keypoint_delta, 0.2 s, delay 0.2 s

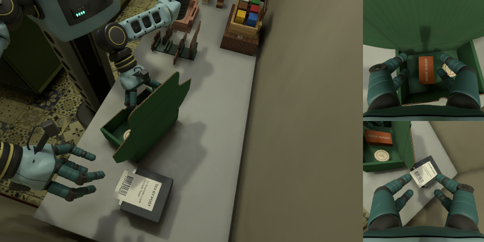R -169 448 118, 66 74 9, 55 -40 -73, 45, tips 19 -31 131, 19 31 131, -19 31 131, -19 -30 131. L -60 538 356, 45 78 -43, -70 2 -71, 60, tips 19 38 131, 19 -38 131, -19 -38 131, -19 38 131. Base. Camera 653, 6 87 49, 100 -7 0

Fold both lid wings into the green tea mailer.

R500500500503498497498501504i500499500m500500500r500500500 L537470559468502494502484461t500500500i500500500m500500500
